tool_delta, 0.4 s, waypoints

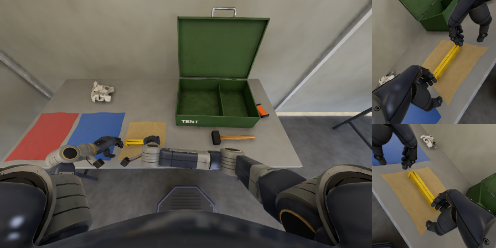R -178 631 242, 0 100 0, -38 0 93, 39, tips 15 20 124, 21 74 125, 3 74 126, -12 74 122, -28 77 109. L -364 627 236, -1 100 0, -38 0 -92, 40, tips 15 -20 124, 21 -74 125, 4 -74 125, -13 -75 122, -28 -77 109. Base. Head 0 57. Camera 704, 0 84 54, 100 0 0

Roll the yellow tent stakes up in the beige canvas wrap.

R496489501500500496501t500499500i500500500m500500500r500500500l500501500 L515498505500500503501t500500500i500500500m500501500r500501500l500500500 B500500500 E501500
